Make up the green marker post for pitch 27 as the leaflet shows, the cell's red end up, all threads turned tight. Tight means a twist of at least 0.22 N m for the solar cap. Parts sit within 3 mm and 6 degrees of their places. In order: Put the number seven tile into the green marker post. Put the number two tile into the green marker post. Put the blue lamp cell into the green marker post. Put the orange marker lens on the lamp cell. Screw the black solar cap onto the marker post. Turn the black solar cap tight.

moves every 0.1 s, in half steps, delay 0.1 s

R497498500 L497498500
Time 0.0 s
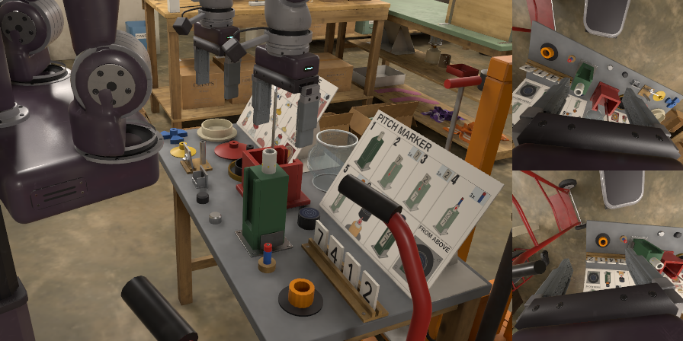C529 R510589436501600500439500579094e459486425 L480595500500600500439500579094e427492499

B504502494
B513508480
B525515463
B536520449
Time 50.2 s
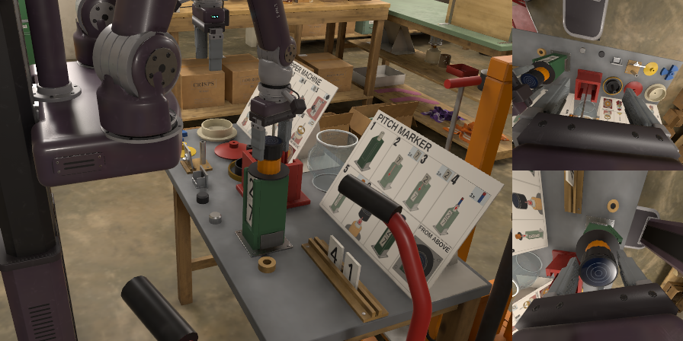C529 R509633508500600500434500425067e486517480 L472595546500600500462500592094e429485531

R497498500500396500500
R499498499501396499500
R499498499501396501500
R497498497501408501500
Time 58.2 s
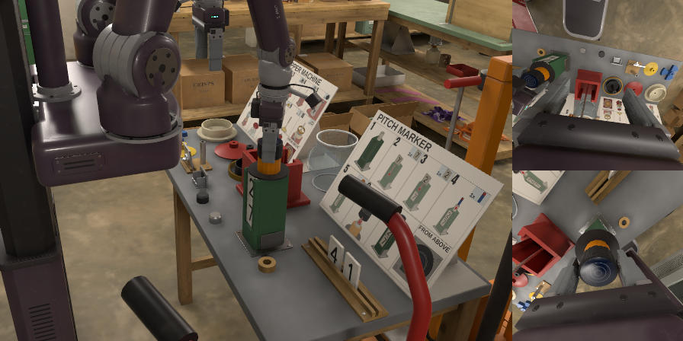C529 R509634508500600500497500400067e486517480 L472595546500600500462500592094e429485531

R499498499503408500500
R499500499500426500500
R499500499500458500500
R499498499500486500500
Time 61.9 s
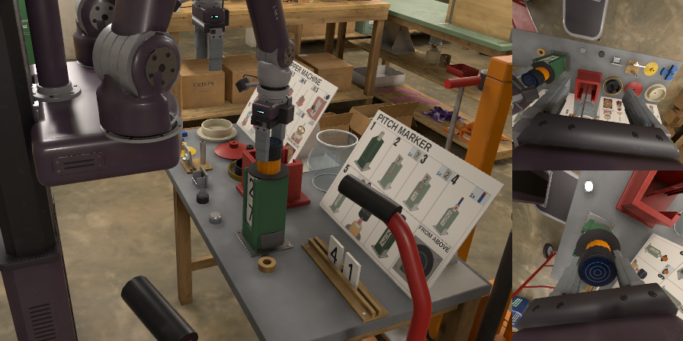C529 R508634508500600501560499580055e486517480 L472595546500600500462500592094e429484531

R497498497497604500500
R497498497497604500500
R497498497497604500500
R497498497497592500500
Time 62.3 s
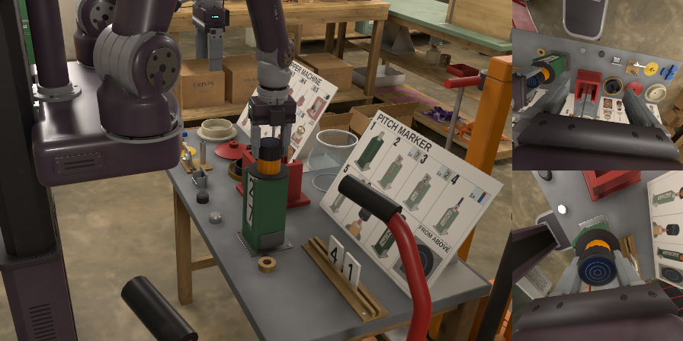C529 R509634508500600501597499523055e486517480 L472595546500600500462500592094e429484531

R497498497497576500500
R497498497499544501500
hold
hold
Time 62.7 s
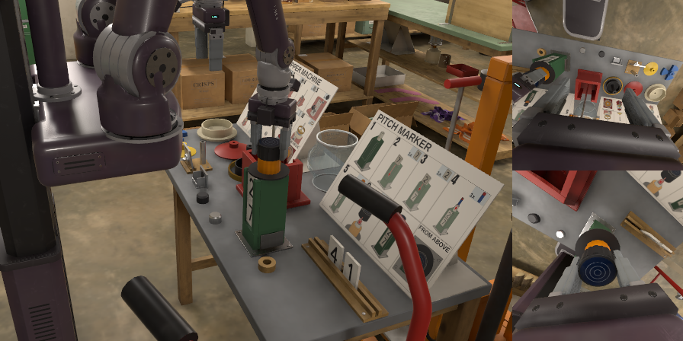C529 R509634508501600501591500460055e486517480 L472595546500600500462500592094e429484531

R497498497499500501512
hold
hold
hold
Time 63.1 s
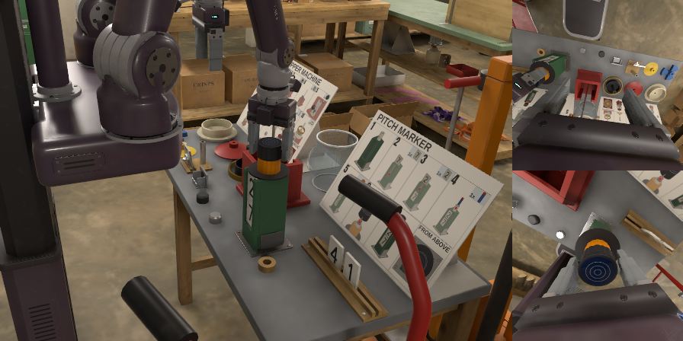C529 R508634508500600500591500459067e486517480 L472595546500600500462500592094e429484531

R500498500500494500500
R500498500500472500500
R499500499500446500500
R497500497500424500500
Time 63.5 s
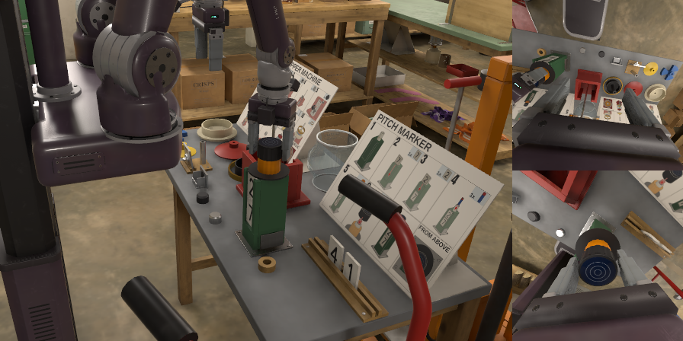C529 R508634508500600500593500463067e486517480 L472595546500600500462500592094e429484531

R497498497501410501500
R499496499501406501500
R500498497500406500500
R500500497500406500500
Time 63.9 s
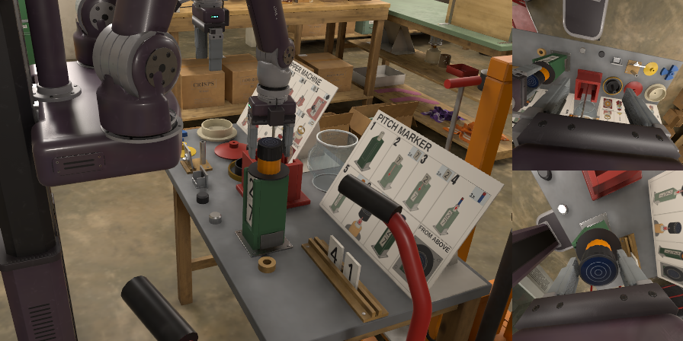C529 R508634508500600500595500530067e486517480 L472595546500600500462500592094e429484531

R499498499501406501500
R500498497501406501500
R498498496500406500500
R498498496500406500500
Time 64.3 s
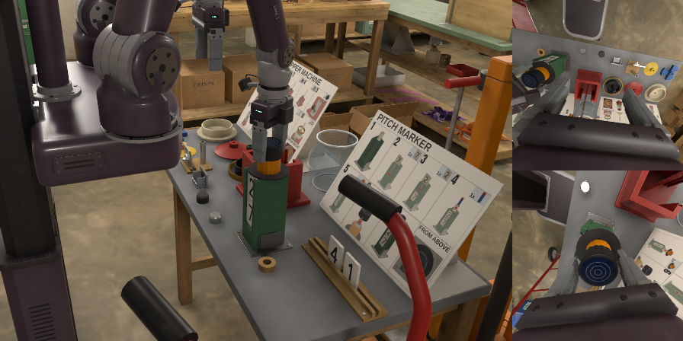C529 R508634508500600500552500585067e486517480 L472595546500600500462500592094e429484531

R499498499500406500500
R500500500500418500500
R500500497499434501500
R500498497499462501500
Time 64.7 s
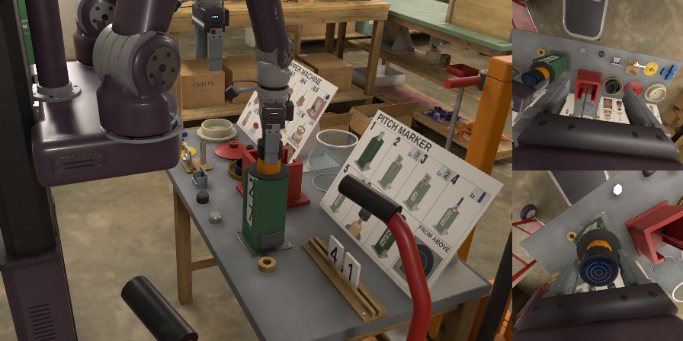C529 R508634507501600500487500599067e486517480 L472595546500600500462500592094e429484531

R499498499500488500500
hold
hold
hold
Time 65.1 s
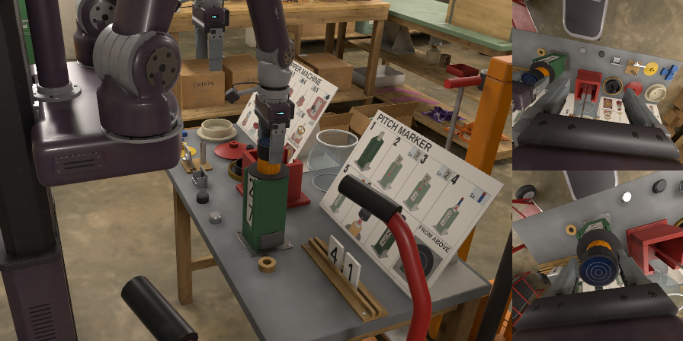C529 R509634507500600499470501595067e486517480 L472595546500600500462500592094e429484531

R499498499500500500460
R499498499501500501460
R500498494500500500460
R500498494500500500490
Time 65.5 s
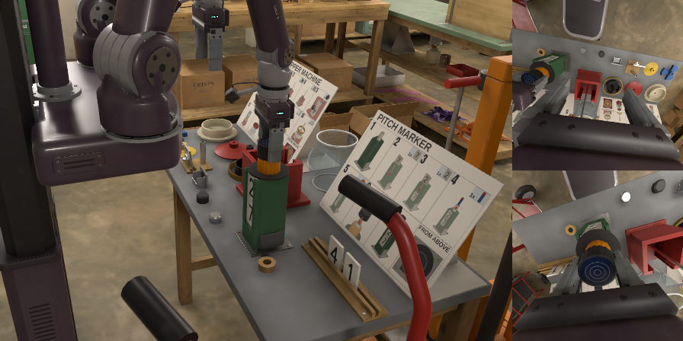C529 R509634508500600500470500595055e486517480 L472595547500600500462500592094e429484531

R498498496500514500490
R498498496500540500490
R498498496500564500500
R498498496500582500500
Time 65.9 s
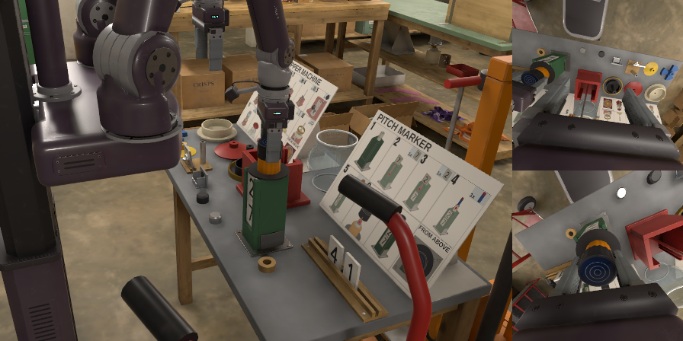C529 R509634508500600500489500599055e486517480 L472595547500600500462500592094e429484531

R498498496499590499500e497504495 Le501500499
R498498496499592499500
R498498496499590499500
R497498497499590499500
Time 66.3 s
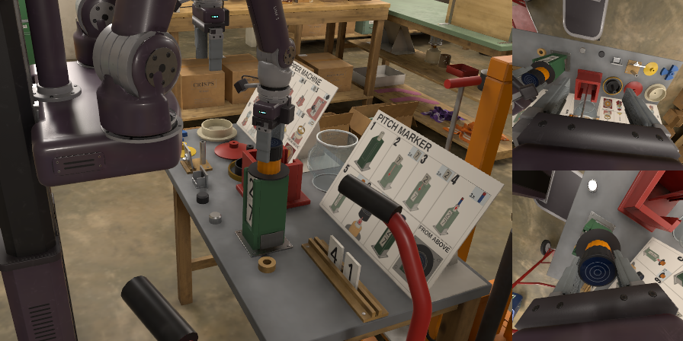C529 R508634508500600500553500585055e486517480 L472595546500600500462500592094e429484531

R497498497499584499500
R497498497499574499500
R497498497497562500500
R497498497497552500500
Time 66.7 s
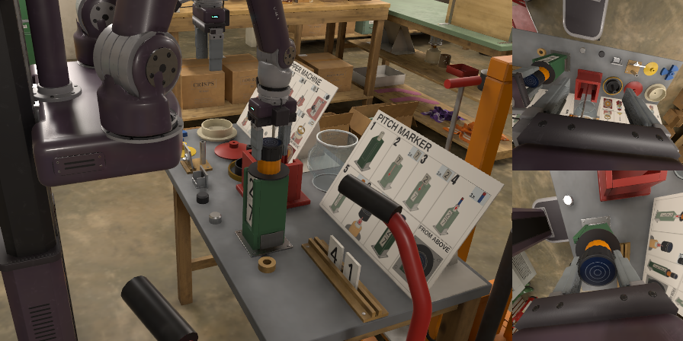C529 R509634508500600501592500540055e486517480 L472595546500600500462500592094e429484531

R497498497497548500500
R497498497497546500500
R497498497497538500500
hold
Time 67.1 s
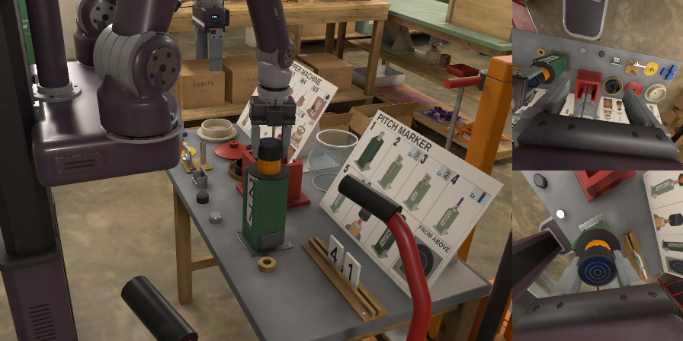C529 R509634508500600501600500508056e486517480 L472595546500600500462500592094e429484531

hold
hold
R497498497499508501511
hold
hold
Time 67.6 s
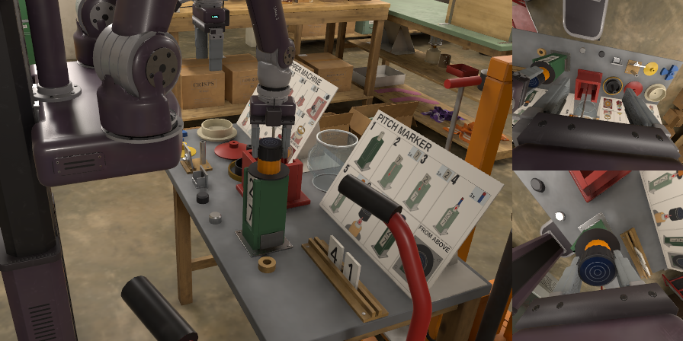C529 R508634508500600500600500504066e486517480 L472595546500600500462500592094e429484531

hold
hold
hold
R499476499
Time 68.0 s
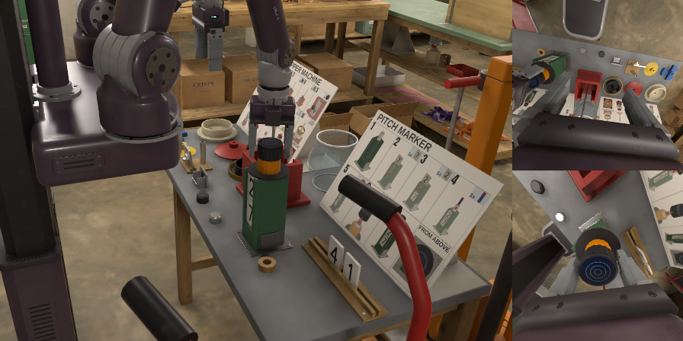C529 R508634508499600500600501501066e486517480 L472595546500600500462500592094e429484531

R497452497
R497430489
R494418476500500500507
R487430448
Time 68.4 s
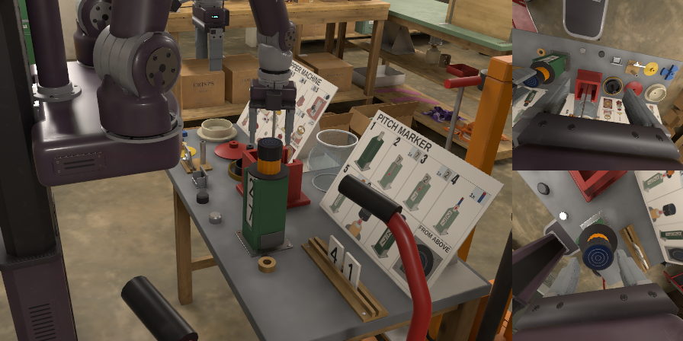C529 R508623506500600500600500501066e483511476 L472595546500600500462500592094e429484531

R481448422500498500511
R478460413
R480466418497500500513e471462445 Le499500499
R483474434e481470461
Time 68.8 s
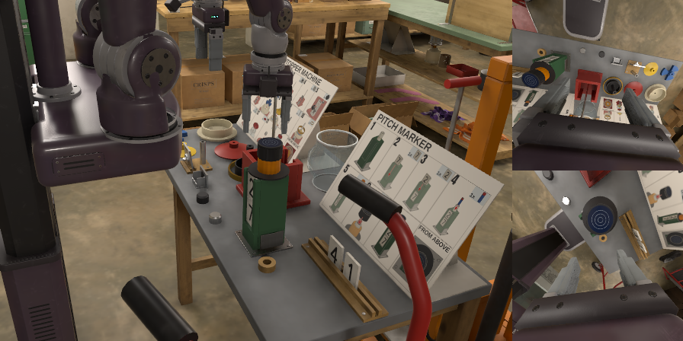C529 R504612491500600501600500502069e475500462 L472595546500600500462500592094e429484531

R487482454e489476477 Le503498500
R494490476
hold
hold
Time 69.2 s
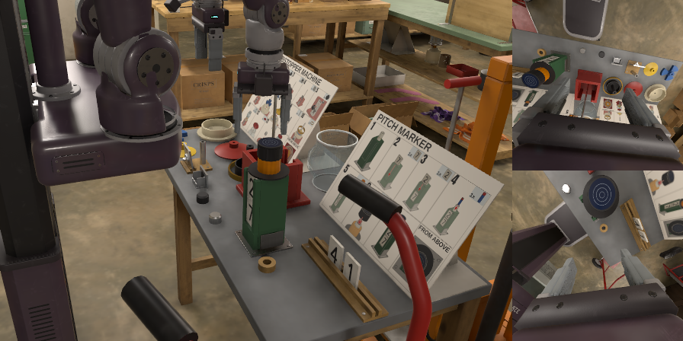C529 R502609482500600500600500501079e472495456 L471595546500600500462500592094e429484532

R499500499
hold
hold
hold
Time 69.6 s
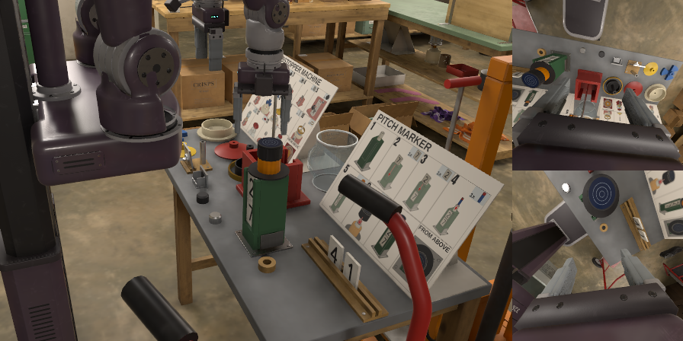C529 R502609482500600500600500501079e472495456 L472595546500600500462500592094e429484531

hold
hold
hold
hold
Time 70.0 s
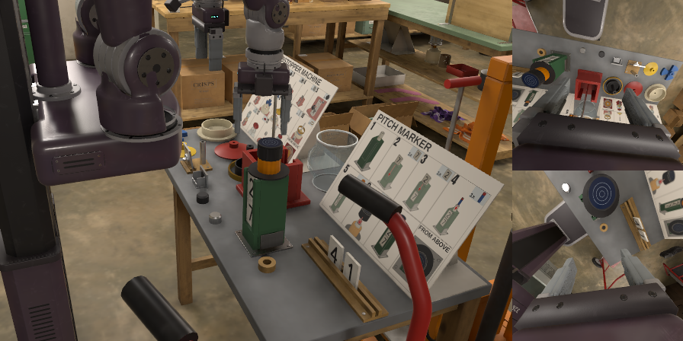C529 R502609482500600500600500501079e472495456 L472595546500600500462500592094e429484531

done
